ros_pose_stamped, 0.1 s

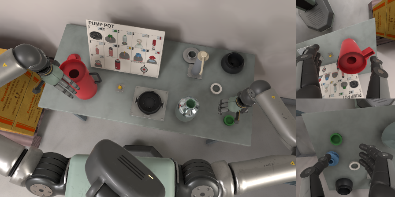R 404 -485 146, -1 0 -100, 14 99 0, 73, tips 0 -48 145, 23 43 146, 0 43 146, -23 43 146. L 445 325 330, 1 0 -100, 50 87 1, 126, tips 0 76 145, 23 -74 147, 0 -74 147, -23 -74 147. Base. Camera 112 -74 1225, 30 1 -95, 4 -100 0
right_pose: {position: {x: 0.4035, y: -0.4846, z: 0.1463}, orientation: {x: -0.070, y: -0.998, z: -0.001, w: 0.005}}
right_gripper: {position: 0.0734}
right_thumb: {thumb_x: 0.0000, thumb_y: -0.0479, thumb_z: 0.1452}
right_index: {index_x: 0.0230, index_y: 0.0432, index_z: 0.1464}
right_middle: {middle_x: 0.0000, middle_y: 0.0432, middle_z: 0.1464}
right_ring: {ring_x: -0.0230, ring_y: 0.0432, ring_z: 0.1464}
left_pose: {position: {x: 0.4450, y: 0.3249, z: 0.3297}, orientation: {x: 0.257, y: 0.966, z: 0.001, w: 0.006}}
left_gripper: {position: 0.1261}
left_thumb: {thumb_x: 0.0000, thumb_y: 0.0757, thumb_z: 0.1449}
left_index: {index_x: 0.0230, index_y: -0.0741, index_z: 0.1465}
left_middle: {middle_x: 0.0000, middle_y: -0.0741, middle_z: 0.1465}
left_ring: {ring_x: -0.0230, ring_y: -0.0741, ring_z: 0.1465}
base: {forward: 0.0000, left: 0.0000, turn_left: 0.000}

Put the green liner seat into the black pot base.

right_pose: {position: {x: 0.3915, y: -0.5078, z: 0.1052}, orientation: {x: -0.070, y: -0.998, z: 0.001, w: 0.003}}
right_gripper: {position: 0.0740}
right_thumb: {thumb_x: 0.0000, thumb_y: -0.0463, thumb_z: 0.1444}
right_index: {index_x: 0.0230, index_y: 0.0450, index_z: 0.1464}
right_middle: {middle_x: 0.0000, middle_y: 0.0450, middle_z: 0.1463}
right_ring: {ring_x: -0.0230, ring_y: 0.0450, ring_z: 0.1463}
left_pose: {position: {x: 0.4452, y: 0.3251, z: 0.3298}, orientation: {x: 0.257, y: 0.966, z: 0.001, w: 0.006}}
base: {forward: -0.0001, left: -0.0001, turn_left: -0.001}
